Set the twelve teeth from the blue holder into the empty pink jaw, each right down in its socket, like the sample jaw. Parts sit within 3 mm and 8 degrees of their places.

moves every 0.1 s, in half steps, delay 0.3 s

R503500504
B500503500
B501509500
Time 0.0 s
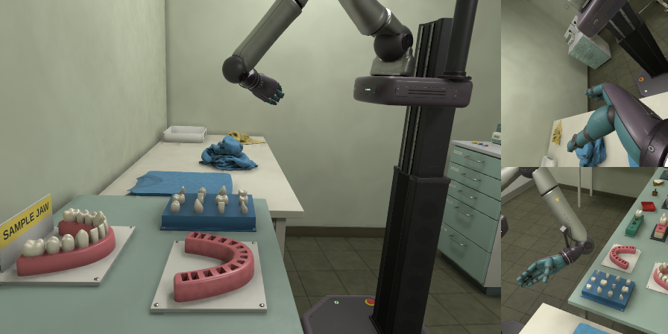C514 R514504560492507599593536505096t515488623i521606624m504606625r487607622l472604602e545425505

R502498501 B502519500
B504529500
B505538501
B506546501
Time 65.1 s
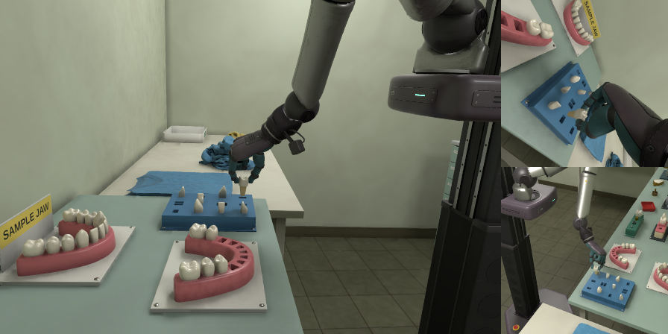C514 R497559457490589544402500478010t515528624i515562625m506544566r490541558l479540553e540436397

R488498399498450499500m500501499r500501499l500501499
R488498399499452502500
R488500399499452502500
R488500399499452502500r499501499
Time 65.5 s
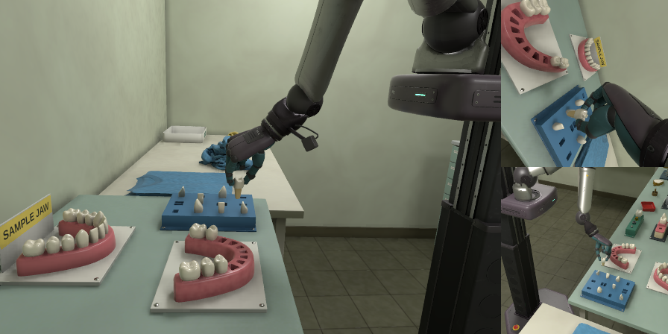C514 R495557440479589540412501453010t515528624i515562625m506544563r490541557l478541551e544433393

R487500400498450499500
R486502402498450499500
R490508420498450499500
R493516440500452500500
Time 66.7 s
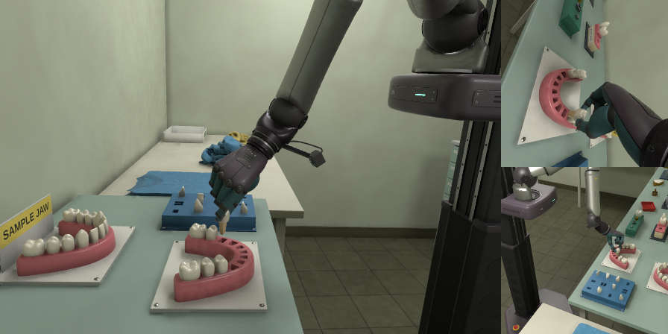C514 R490565409460589519458500409010t515528624i515562625m506545563r490543556l478542550e542440392

hold
R502506501
R500514500500498500500
R500526500
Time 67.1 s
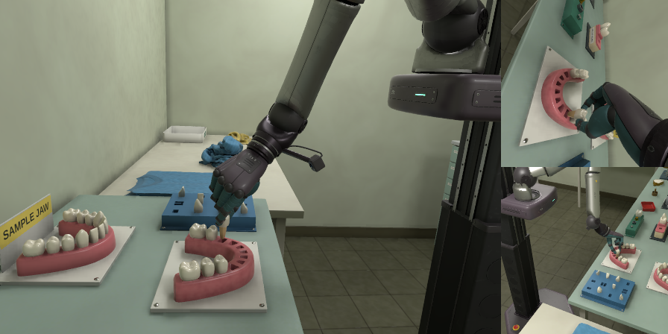C514 R490565409459589519458500409010t515528624i515562625m506545563r490543556l478542550e542441392

R500532500
R501534503
R503530504
R503524504
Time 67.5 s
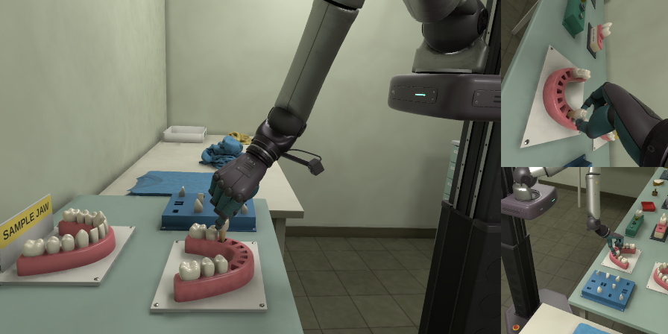C514 R489569409459589518459500409010t515528624i515562625m506545563r490543556l478542550e541444392

R504518502
R502512501
hold
hold
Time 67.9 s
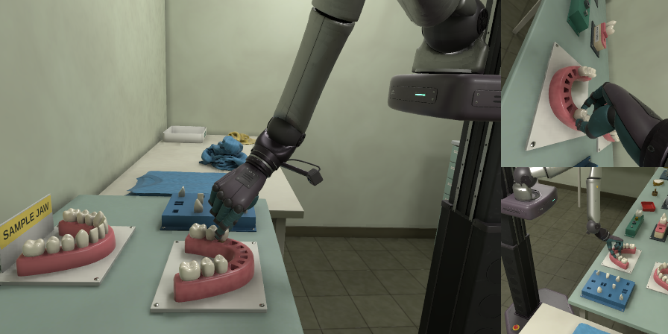C514 R490573409459589519459500409010t515528624i515562625m506545563r490543556l478542550e539448391

hold
R502500501t501508498i501492498
R502496501t501500500i500499500
R504486502t500498500i500502500
R503474504500502500500t500496500i500504500
R501452516500510500500t500494500i500508500m500500502r500499502l500499501
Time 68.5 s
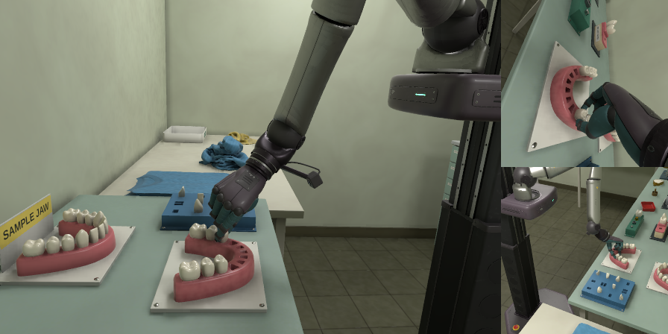C514 R489574409459589519459500409011t514528624i515563625m506545563r490543556l478542550e539448391

R500438534500522500500m500497504r500498506l501498505e518444505
R496442563500534500500t501498500m500498508r500499505l500499504e511450510
R495458588500542500500i500501500m500499507r500499503l501498504
R493476605500546500500m500501506r500500502l501499504
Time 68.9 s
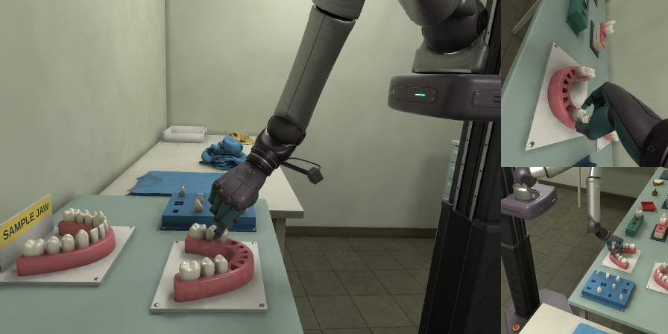C514 R489569410460589520457500410019t514523624i515569626m506545564r490542557l478541551e541443392

R492488611500548500500l501499504
R492494613502550501500m500500502r500500502l500501503
R492498613502550501500m500500502r500500502l500500502
R492498613502550501500r500500502
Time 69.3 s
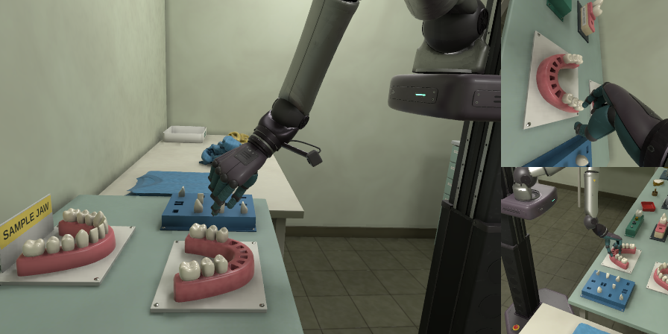C514 R488563423465589528438500422021t515522624i515571626m507543572r490541562l479539557e540439396

R492498613500550500500r500500502e478510529
R490498614500550500500r500500502e477510531
R490498614502550501500
R490498614502548501500
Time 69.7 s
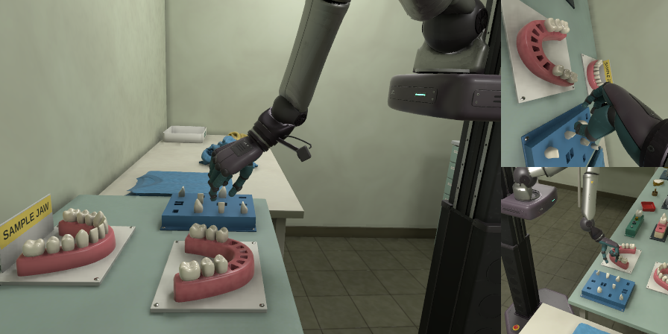C514 R487563441474589537419500441021t515522624i515571626m507543574r490541564l478539560e536439401

R492500613502548501500
R492502613500548500500
R492506611500548500500
R493514596502542501500
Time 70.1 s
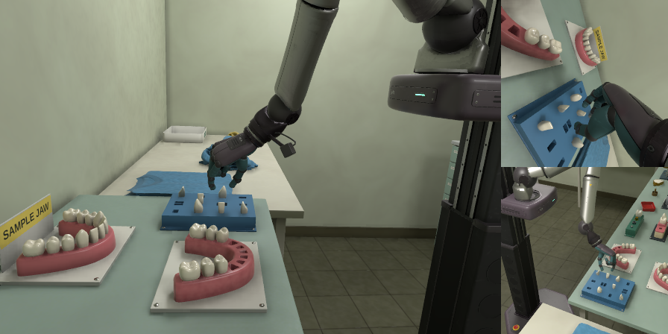C514 R486563459484589543406500465021t515522624i515571626m507543574r490541566l478539560e532441406

R494526571502534501500
R497542544502522501500
R500556522
R503556508
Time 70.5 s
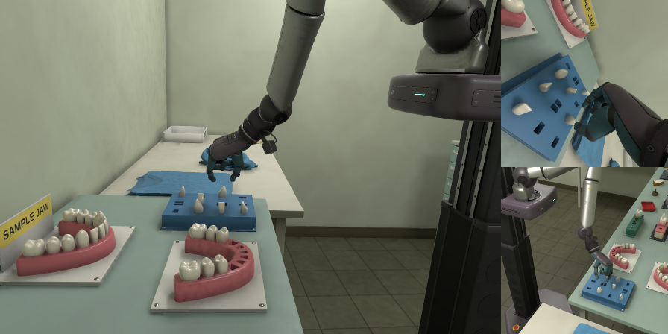C514 R485564475495589545401500489021t515522624i515571626m507543574r490541566l478539560e528444412

R504546502
R502530501
hold
hold
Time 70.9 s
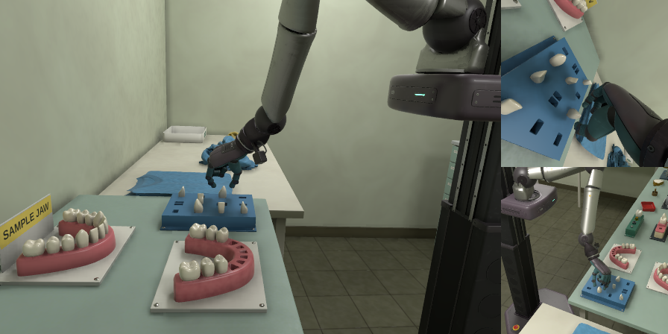C514 R484572479498589546400500496021t515522624i515571626m507543574r490541566l478539560e526453412

R502502501
hold
hold
hold
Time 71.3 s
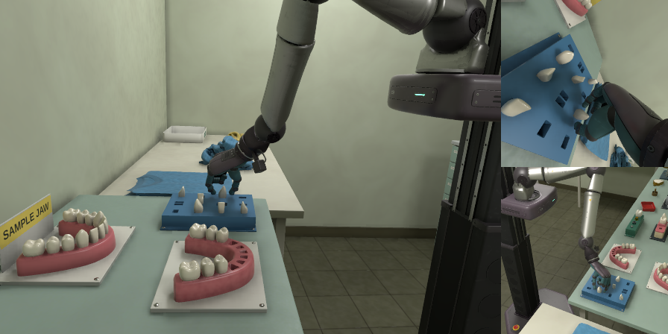C514 R484575479498589546400500496021t515522624i515571626m507543574r490541566l478539560e526455412

hold
R504500502
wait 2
R502502501t500504501i500494500
R503504499
Rt500504500i500494500
Rt500505500i500494500
R502500501t499505500i500494500
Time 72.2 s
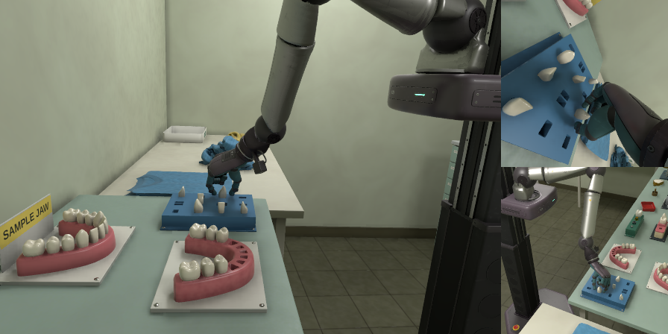C514 R484576479498589546400500496016t515524625i515567626m507543574r490541566l478539560e526455412

Rt500504500i501494500
R503500504498500499500t500505500i500499500
Rt500506498i501492497m500500499
R503492504t501512496i502486495m500500497r500500497l501501498
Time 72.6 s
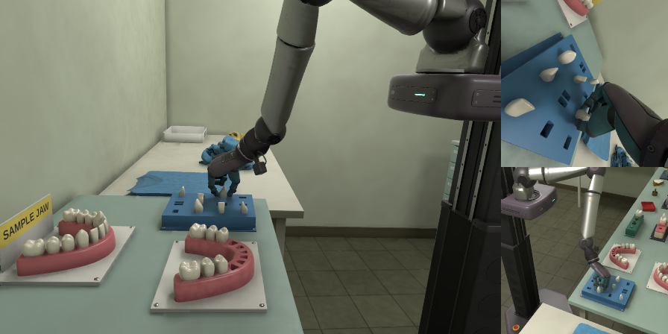C514 R484576479498589546400500496009t515529625i515563626m507543574r490541566l478539560e526456412

R502480501t502517494i504480493
R502458501m500500497r500500497l501501497
R504440497499498502500i503482494m500500497r500500497
R505426482499492502500m500500497l501500498e520430492
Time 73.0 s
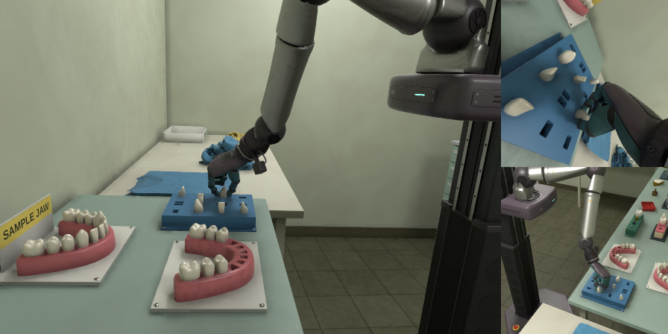C514 R484575479499589546400501496007t515530624i516561626m507543572r490541564l479539558e526454413

R509422462500482500500m500500497r500500497l500500498
R513432428500474500500
R517446398500466500500m500500497r500501497l500500498
R521464378500462500500
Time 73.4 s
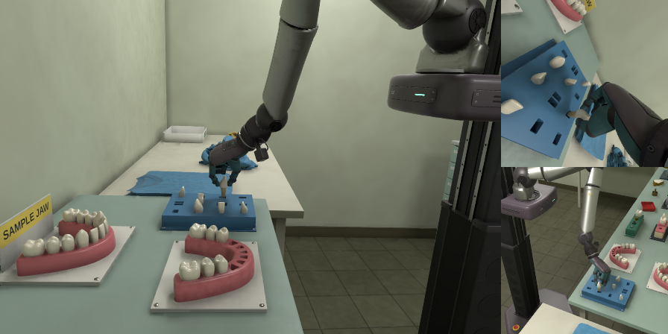C514 R485565477497589545400500492007t515530624i517561626m507543569r490541561l479540555e528445412

R523478370500460500500m500500497r500501497l500501498
R524488368500460500500
R524496368500460500500e550490434
R524498368500460500500m500501498r500501499l500501499e552492435
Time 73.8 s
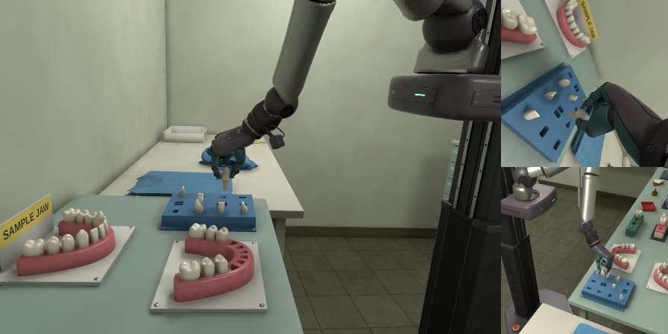C514 R487558459488589544404500474007t515530624i517561626m507543565r490541558l479540553e535436404

R524500368498460499500e552492439
R524498368498460499500e551490446
R524500368498460499500
R524500368500460500500
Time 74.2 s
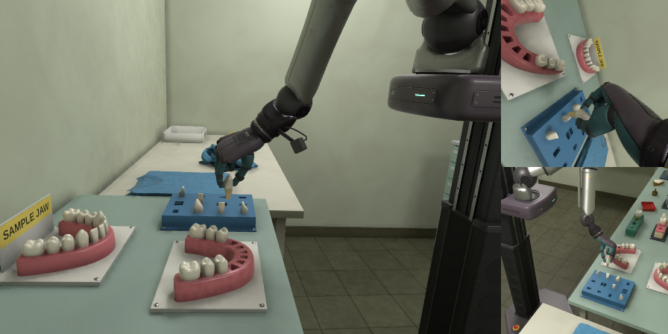C514 R491558436478589540413500451008t515530624i517561626m507544563r490542556l478542552e544434393

R523504374500460500500
R520508393500460500500
R515516420498462499500t503516495m500501500r500501499l500500499
R510528455497466501500
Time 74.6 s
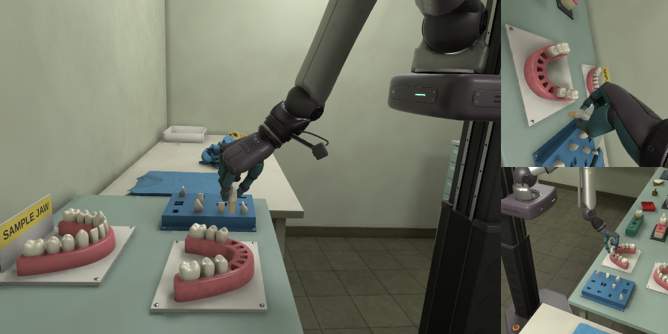C514 R493558417471589535424501435008t515530624i517561626m507544563r490542556l478542551e552433385

R507538479497472501500
R505538496
R502532501
R503520504
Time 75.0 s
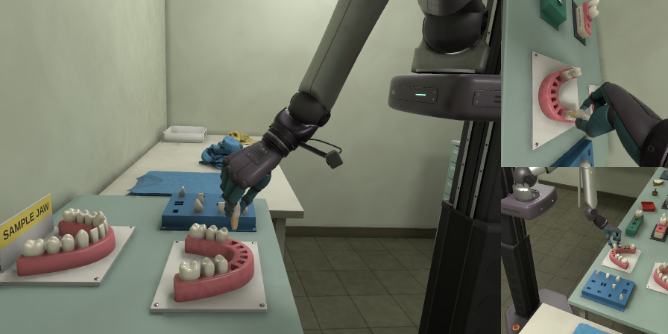C514 R495562407465589529438500422008t517530624i517561626m507545563r490543555l478542551e552436384

R503512504500498500500
hold
R502502501
hold
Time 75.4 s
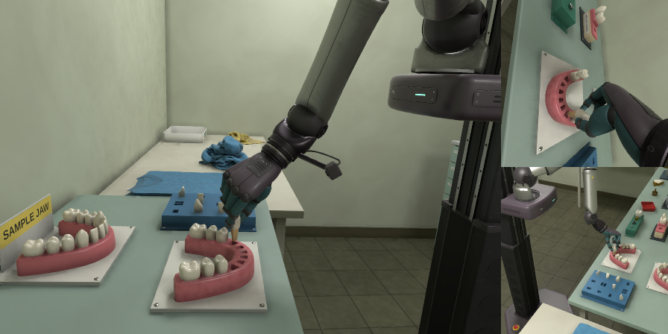C514 R495566406463589527441500419008t517530624i517561626m507545563r490543555l478542551e550440384

hold
R502500501504500502500
R500500500506500505500
R499506502
R499512502
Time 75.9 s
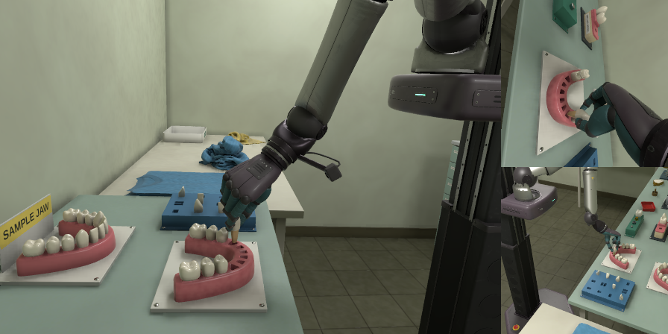C514 R495566406463589527441500419008t517530624i517561626m507545563r490543555l478542551e550441383

R501522503502500501500
R501530503
R504532502
R502530501
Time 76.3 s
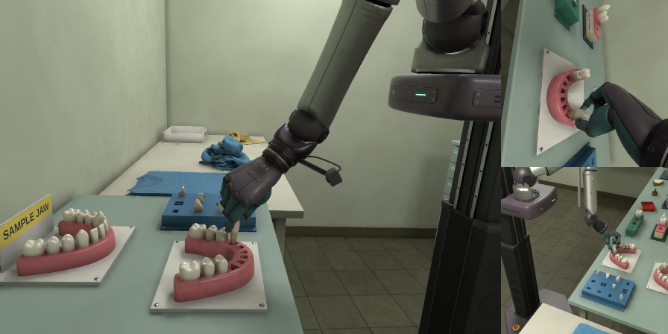C514 R494568406462588529441501419008t517530624i517561626m507545563r490543555l478542551e551443381

R502524501e500530491
R503520504
R502512501
hold
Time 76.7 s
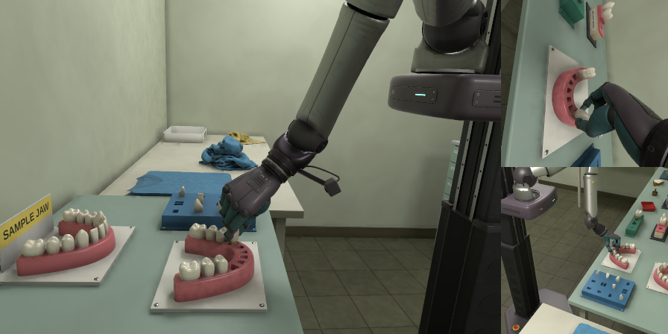C514 R494573406462587530441502419008t517530624i517561626m507545563r490543555l478542551e550448381

hold
hold
R503502504t501509498i501491497
R503498504t500501500i500501500
